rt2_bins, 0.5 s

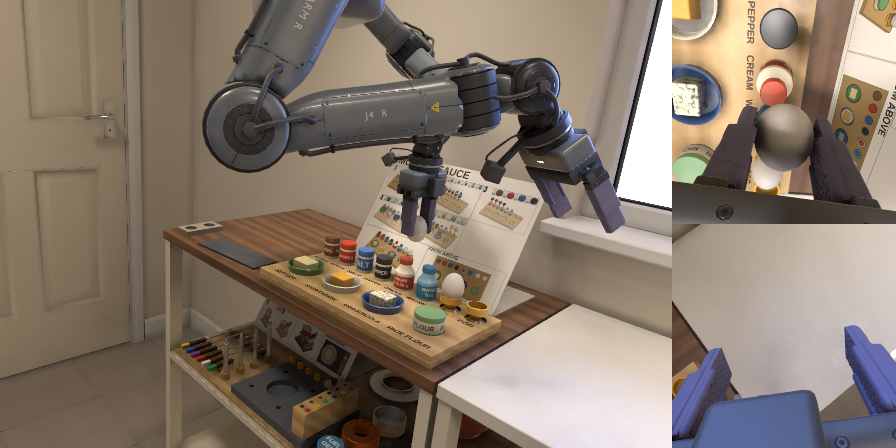R 373 -263 295, 61 -4 -79, 5 -99 9, 94. L 267 93 161, 0 0 -100, 89 46 0, 43. Base. Camera -137 -888 453, 22 94 -27, 98 -20 9

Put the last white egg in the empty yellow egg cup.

0 128 128 128 128 128 128 0 179 47 113 128 128 128 155 128 128 128
